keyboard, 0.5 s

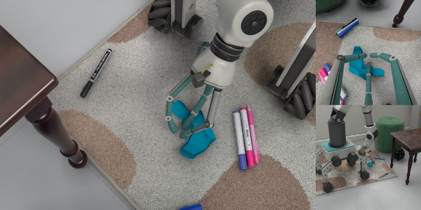R 31 869 275, -38 78 -50, -45 31 84, 20, tips 0 -12 199, 10 5 200, -23 14 203. Base. Camera 916, -2 93 36, 100 2 0

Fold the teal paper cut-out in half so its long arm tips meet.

> a1 r9 w23 i4 l3 x9 middle 11 -8 -4
